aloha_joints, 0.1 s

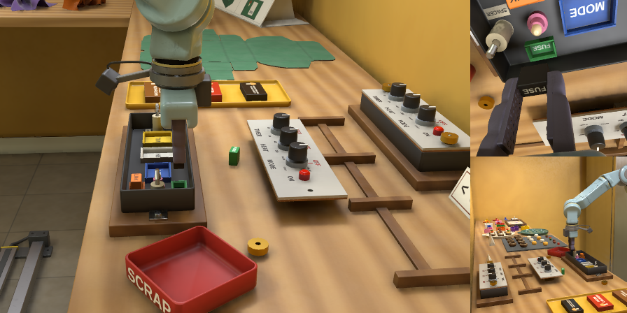R joints 16 33 11 94 -24 63 -19, 590 -75 90, 1 0 -100, 0 100 0, 23. Torso joints 431. Camera 571 -777 398, 12 90 -42, 99 -12 3
[0.278, 0.575, 0.200, 1.640, -0.425, 1.094, -0.324, 0.32, 0.431]

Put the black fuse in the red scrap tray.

[0.334, 0.569, 0.196, 1.615, -0.430, 1.133, -0.403, 0.23, 0.431]
